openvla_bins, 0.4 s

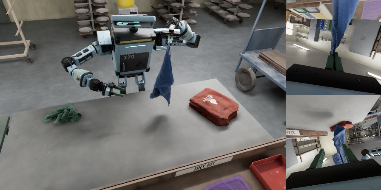R -153 -20 1462, 95 26 15, 6 -65 76, 58. L 165 -318 1203, -17 79 -59, 99 12 -11, 3. Base. Camera 2004, 3 -75 -66

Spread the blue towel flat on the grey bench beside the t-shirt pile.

161 142 114 129 101 107 148 128 128 128 128 128 128 1 128 128 128
